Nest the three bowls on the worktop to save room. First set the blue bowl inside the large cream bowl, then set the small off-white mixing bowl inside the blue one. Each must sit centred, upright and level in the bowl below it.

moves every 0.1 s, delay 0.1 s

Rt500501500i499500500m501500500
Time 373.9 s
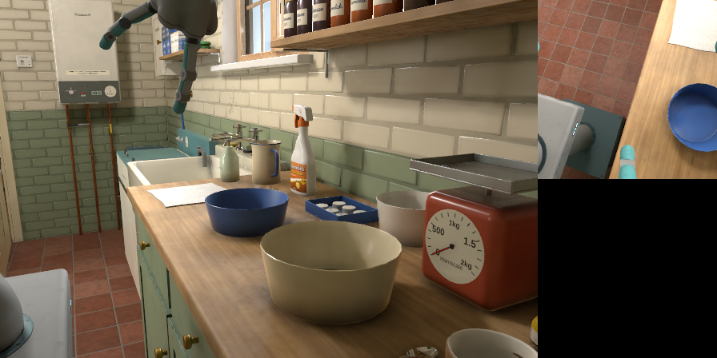C513 R449493471450571550587542528184t500394679i591553679m409553679e396449378

R503504503501498496500t500512500i490494500m510494500
R508511507503495490500
R511514510503494485500t500510499i491495499m509495499
R511514510503493483500t500507499i491495499m509495499
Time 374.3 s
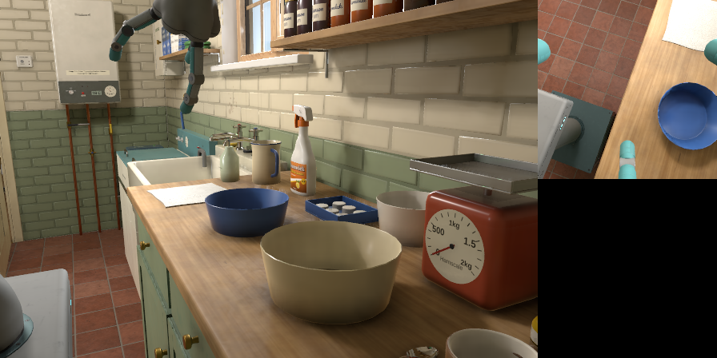C513 R451496473455574549589532533168t500406679i582547679m418547679e396449378

R510513509503493483500t500506500i490494500m510494500
R510512509503493483500t500506500i490494500m510494500
R509511508503492483500t500506500i489494500m511494500
R508511508502492483500t500507500i490494500m510494500
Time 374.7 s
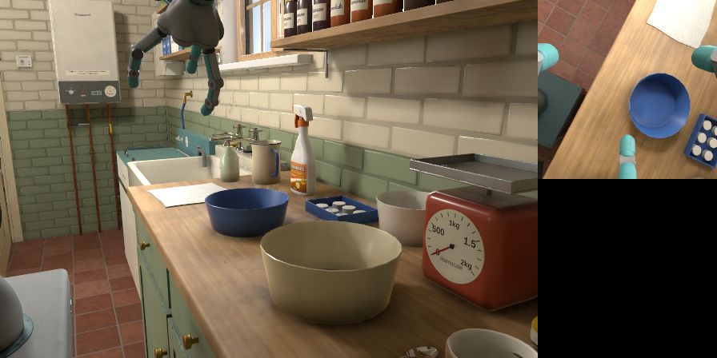C513 R457502477469582548589507545145t500414679i570540679m430540679e396449377

R508511507501493482500t500508500i490494500m510494500
R508511507501492482500t500509500i490494500m510494500
R507509507501492483500t500509500i490494500m510494500
R507510507500492484500t500509500i490494500m510494500
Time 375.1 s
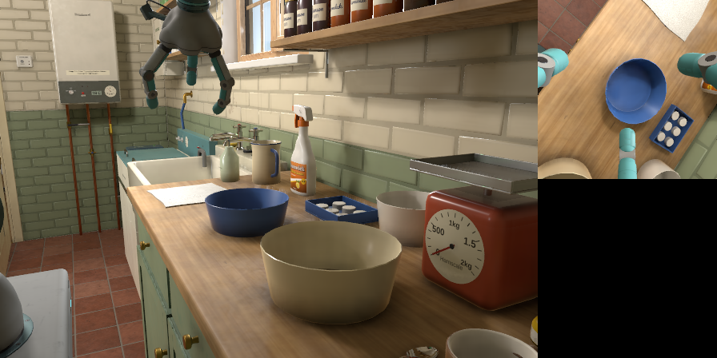C513 R461507480486588546581484556119t500424679i558533679m442533679e394449374

R507510507499491484500t500509500i490494500m510494500
R507511507499491483500t500509500i496498500m504498500
R508510507499491483500t500512500i496498500m504498500
R508510507498491484500t500512500i497498500m503498500
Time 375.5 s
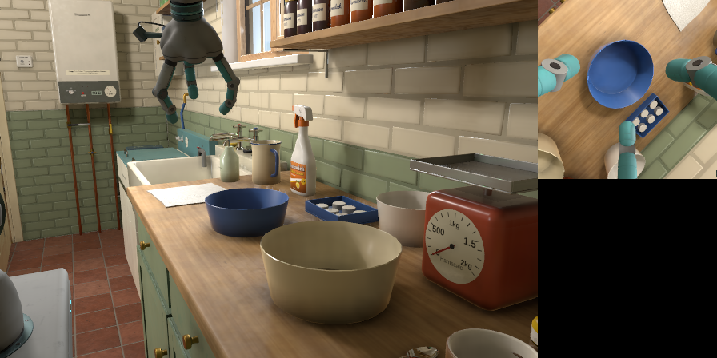C513 R465512483502590544566466567097t500436679i548528679m452528679e394450372

R507511507498490485500t500501500i498499500m502499500
R507511507498490485500t500508499i486492497m514492497
R508511507497490484500t500505500i499499500m501499500
R508512508496489485500t500511498i490494497m510494497
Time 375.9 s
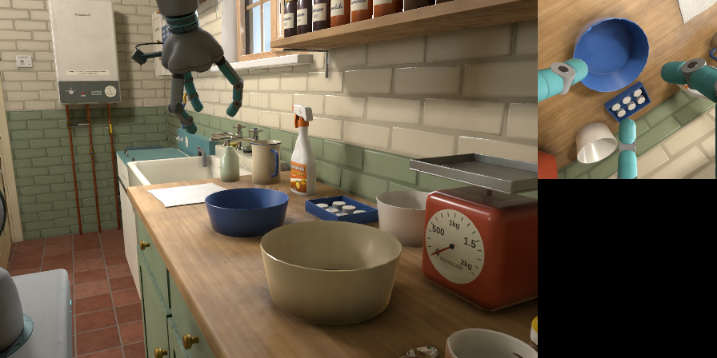C513 R469517487516590541545456578078t500446678i540523678m460523678e394450371

R509513508496488486500t500501500i505503501m495503501
R509514508496487488500
R510515508496486489500t500497501
R511517509496485491500i503502501
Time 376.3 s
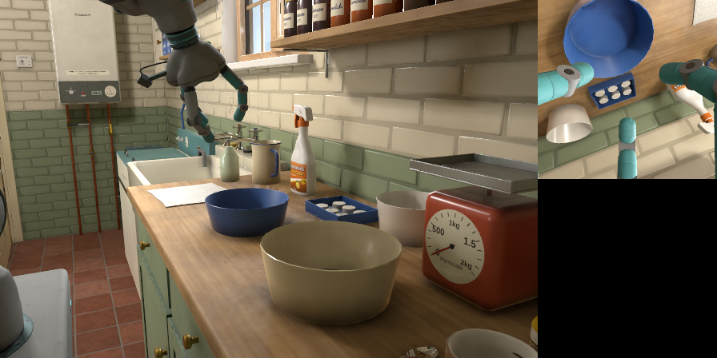C513 R473523490526588539520455587080t500449678i543525678m457525678e395450373

R511519509496484492500
R512519509496484492500
R512520509494485494500
R511520509491486496500
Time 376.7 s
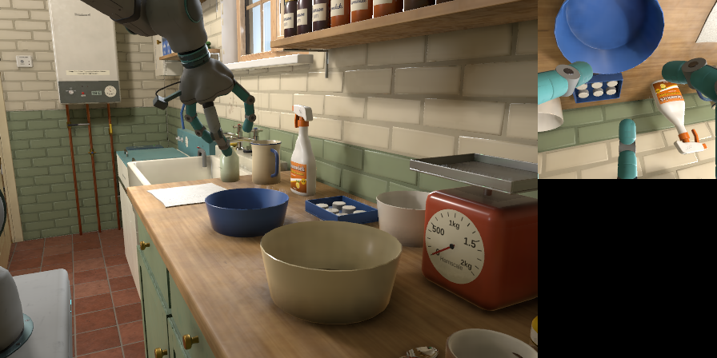C513 R479531494527588539493461592083t500449679i545526679m456525679e398450379

R510521509488487499500
R510520509487488503500
R510522509486492506500
R510523509485497509500
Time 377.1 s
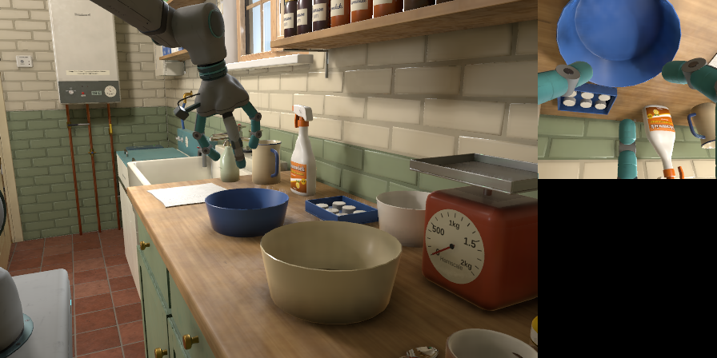C513 R483541498519595527475478594083t500448679i545526679m456525679e405451393

R510526509485499510500
R510528509485500510500
R508526507488500508500
R506522504493500505500
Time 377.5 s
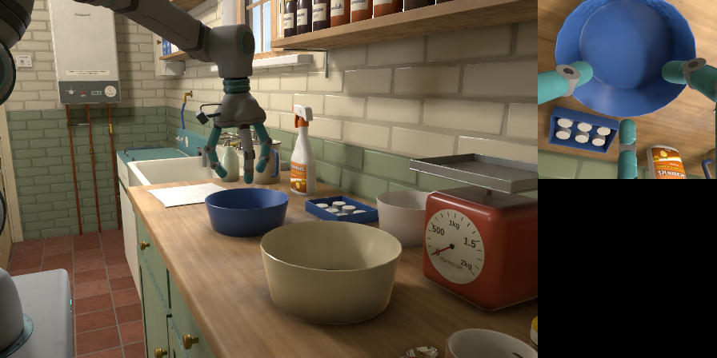C513 R487553501504600505475496597083t500449679i545526679m456525679e417459413

R504513502497501503500
R501506501
R500500501500500500500
hold
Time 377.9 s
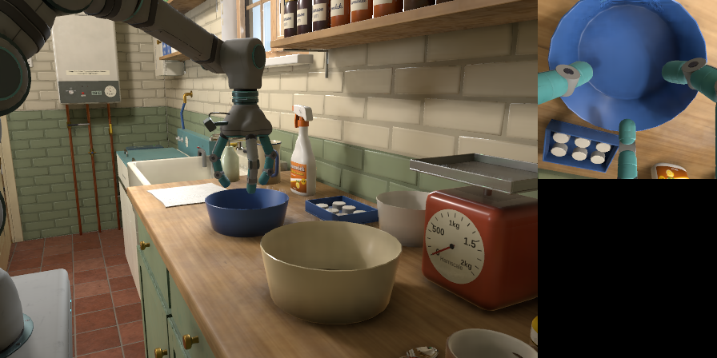C513 R488558501499600500476500597083t500448679i545526679m456525679e422463421

Ri499499500m501500500
R500508500t500503500i495497499m504498500
R500521500500500499500t500512497i485491495m515492496
R500531500t500504500i494496499m506497499
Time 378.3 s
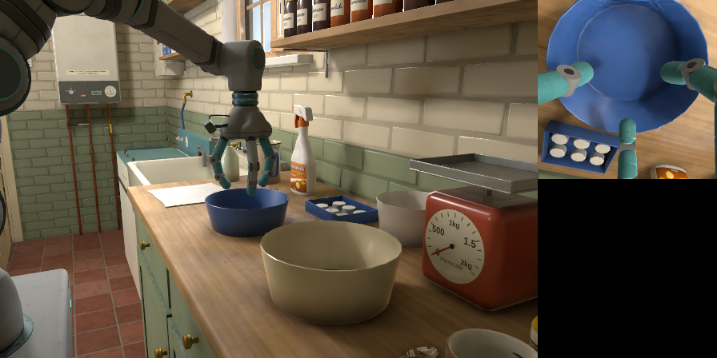C513 R488560501500600500476500597078t500450678i542524678m458524678e422464421

R500533500t500512497i485491495m515491495
R500529500t500496502i507504503m493504503
R500521500m492504503
R500511500
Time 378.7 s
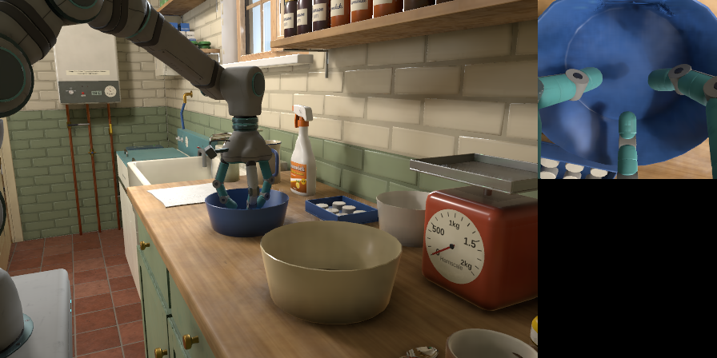C513 R488574502500600500476501597061t500457678i534519677m466520677e424466424

R500504500
hold
hold
Rt500499500
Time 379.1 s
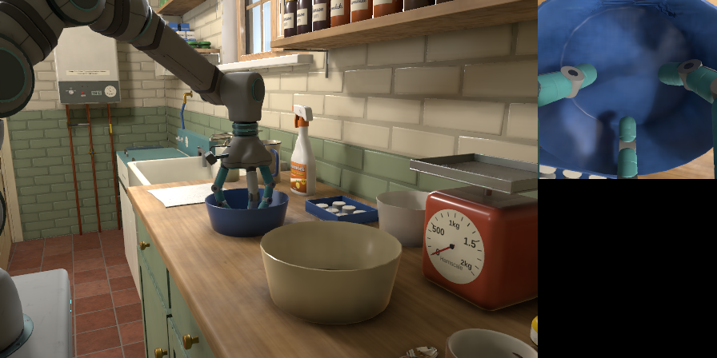C513 R488576502500600500476500597075t500453679i541523679m459524679e424467425

R500500499t500487500i511507500m489506500
Rt500476500i521512500m479512500
R500500500t500467500i529517500m471517500
Rt500468500i532518499m468519499
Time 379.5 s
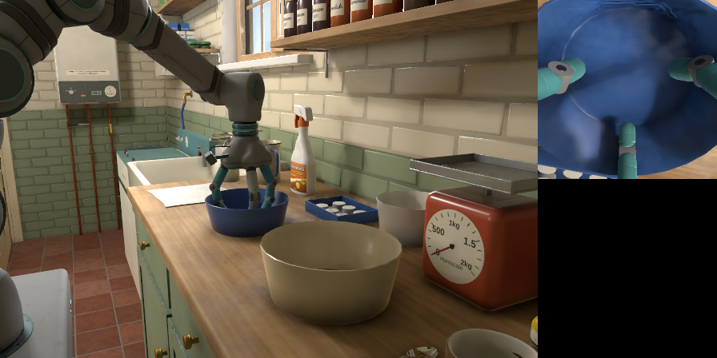C513 R488576501500600500476500597108t500435679i555532680m445531680e424467424

R500499500i525514499m474515499
R500498500t500477498i527515496m471516496
R500498500t500471496i530516493m469517492
R500497500t500467494i533516491m467518490
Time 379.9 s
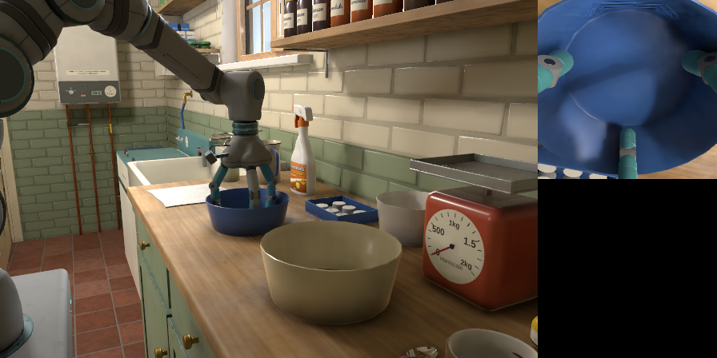C513 R488575502500600500476500597127t500427681i563538683m436537684e424467424

R500491499t500463492i536518489m464520488
R500484500t500462491i538518487m460523486
R500474500t500461490i541520485m458524483
R501466498t500461489i543523483m455524481
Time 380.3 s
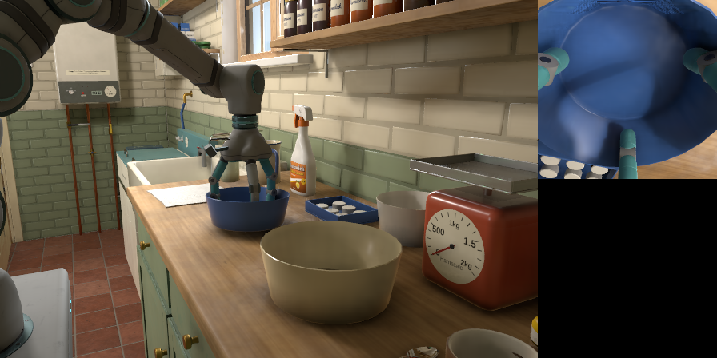C513 R488570501500600500476500597132t500422681i565538684m435538684e423466423

R504458493500499500500t500460488i546525481m453526479
R506456486500497500500t500458487i548526478m450527476
R511460475500495500500t500457486i551528476m448529474
R515468465499493500500t500456485i553530474m447529474
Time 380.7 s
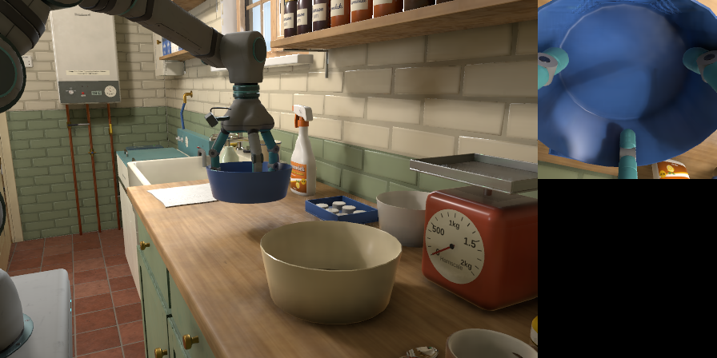C513 R490552497501600501472500596133t500422681i566537684m435538684e421462418

R518480459499492500500t500455484
R520490455500491500500t500454484i554531473m446530474
R521497453500490501500t500455484m446531473
R521499453499490500500m445532473
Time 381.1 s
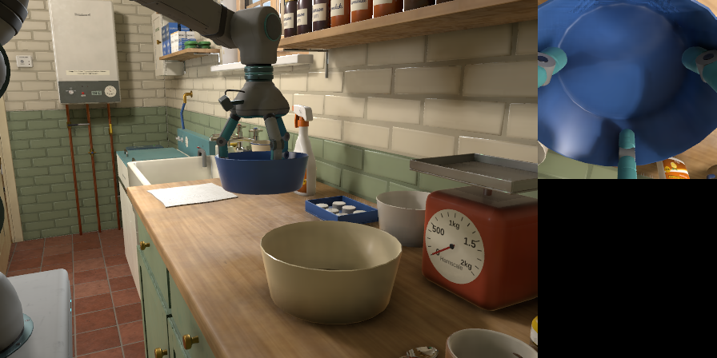C513 R498545478500600501460499592133t500421680i566536684m435537683e420457407

R521501453499490500500t500456485i555533473
R521500453499489500500i555533472
R521500453499489499500i555534472
R521500453499490499500
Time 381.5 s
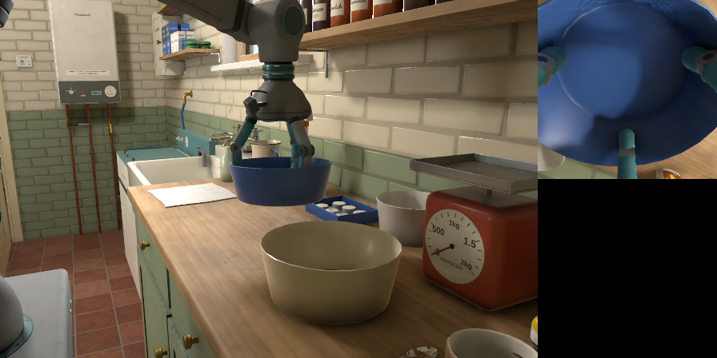C513 R507546457500600501445499584133t500420680i566536684m435537683e419455399

R521500453499490500500
R520501452499490500500m445533472
R521500453499491499500i554534472
R521500454499491499500i554535472
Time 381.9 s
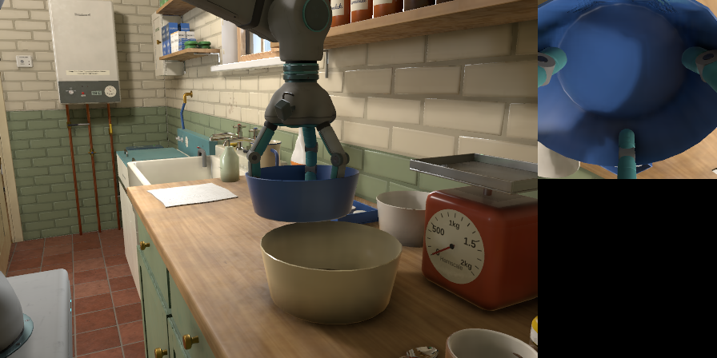C513 R516546435500600501433499574133t500420680i565536684m435537683e419454394

R519501457499493500500
R516500463499494500500
R513500472499496499500
R509500480499498499500m446534472
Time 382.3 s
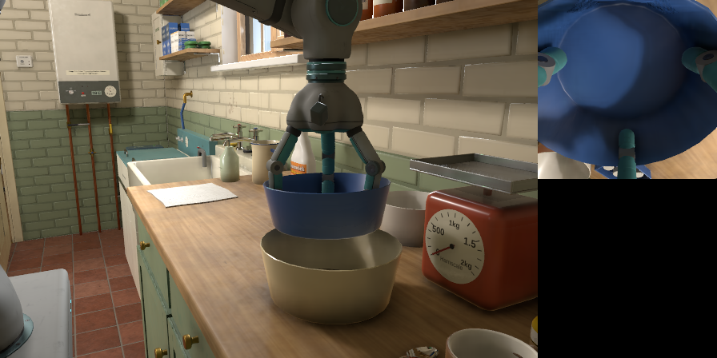C513 R523546418500600501425499566133t500421680i565536684m435537683e422454390

R504500489499499500500i554535472
R501499497
Ri554536472
hold
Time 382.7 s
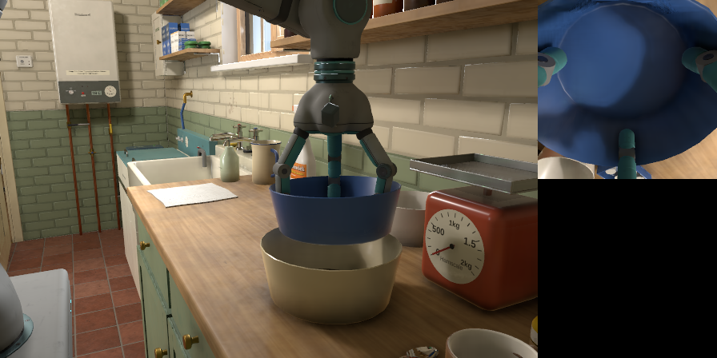C513 R525547414500600500424500565133t500421680i565536684m435537683e423454390

Ri553536472
hold
hold
Rm446535472
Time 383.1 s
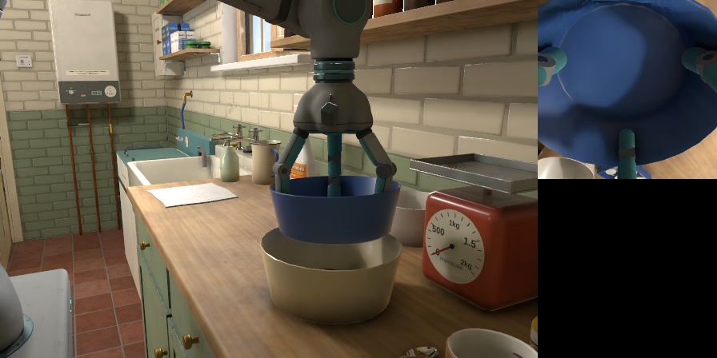C513 R525547414500600500424500565133t500421680i565536684m434537683e423454390

hold
Ri553537472
R499507500501500500500
R498519499503500501500
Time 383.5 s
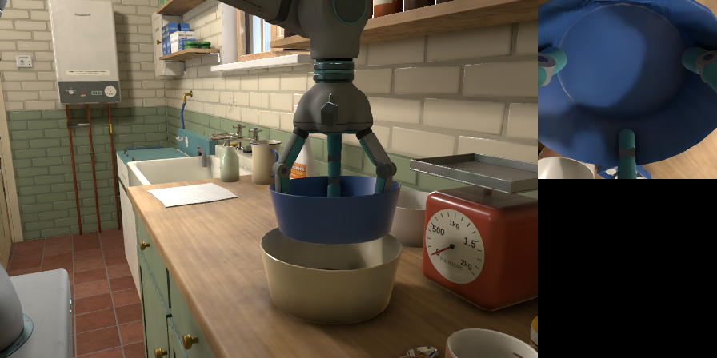C513 R525547414500600500424500565133t500421680i565536684m434537683e423454390

R497528499504500502500m447535472
R498533499504500503500
R498533499503500502500
R499530499
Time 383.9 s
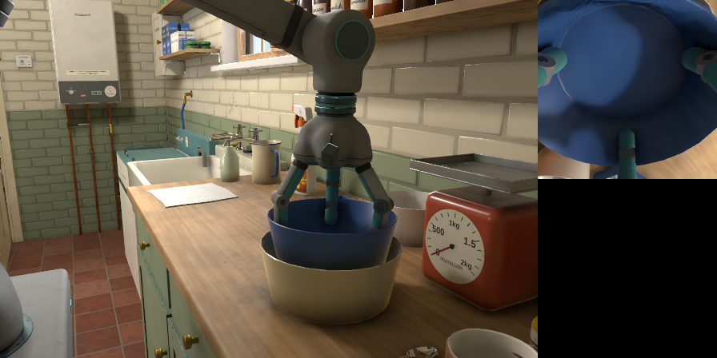C513 R524560413497600506424494565133t500421680i565536684m434537683e426456390

R500524500
R499521500i552538472
R500515500m447536472
R500510500
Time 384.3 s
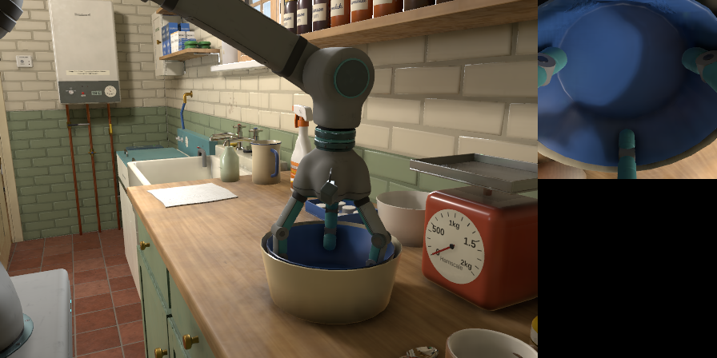C513 R524571413497600507424493565133t500421680i565537684m434537683e429457391

R500505500
hold
hold
Ri552538472
